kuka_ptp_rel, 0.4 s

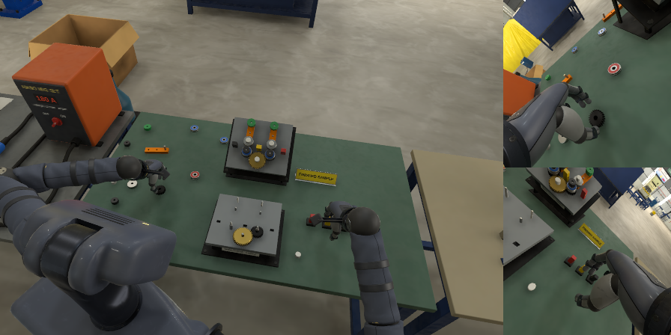R joints 53 47 -37 105 63 -81 10, 570 -225 134, 0 0 -100, 87 50 0, 48, tips 15 15 124, 24 78 126, 6 78 125, -10 40 65, -21 39 59. L joints 25 81 -37 128 41 -72 73, 454 379 46, 0 0 -100, -92 -39 0, 48, tips 15 -15 125, 24 -78 125, 6 -78 125, -10 -40 66, -22 -39 60. Torso joints 670. Base. Camera 8 -259 938, 58 33 -74, 53 -85 4

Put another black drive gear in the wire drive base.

R: PTP_REL {A1 0.03, A2 -0.02, A3 0.00, A4 -0.09, A5 0.02, A6 0.00, A7 -0.07}
R: GRIP(48.4)
L: PTP_REL {A1 -2.17, A2 -0.50, A3 -1.26, A4 -1.14, A5 -2.91, A6 2.34, A7 1.16}
